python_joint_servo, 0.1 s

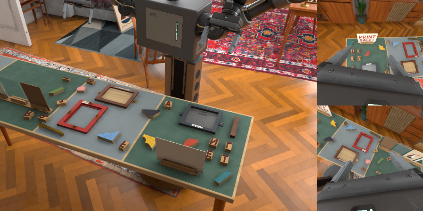R joints 24 114 19 144 -55 21 -65, 374 -352 389, 61 30 -73, 67 -69 28, 110. L joints 19 126 29 139 -63 22 -24, 379 382 448, 68 -3 -74, -9 -100 -3, 110. Torso joints 724. Base. Camera 1342 739 959, -66 -42 -62, -54 84 0
right.servo_j([0.413, 1.993, 0.329, 2.510, -0.959, 0.373, -1.139])
right.gripper.move(0.110)
left.servo_j([0.337, 2.197, 0.513, 2.428, -1.100, 0.389, -0.419])
left.gripper.move(0.110)
torso.move(0.724)
base.move(0.000, 0.000, 0.000)

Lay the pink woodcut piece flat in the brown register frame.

right.servo_j([0.410, 1.994, 0.328, 2.506, -0.959, 0.373, -1.143])
left.servo_j([0.340, 2.198, 0.514, 2.427, -1.101, 0.392, -0.419])
base.move(0.000, 0.000, -0.013)
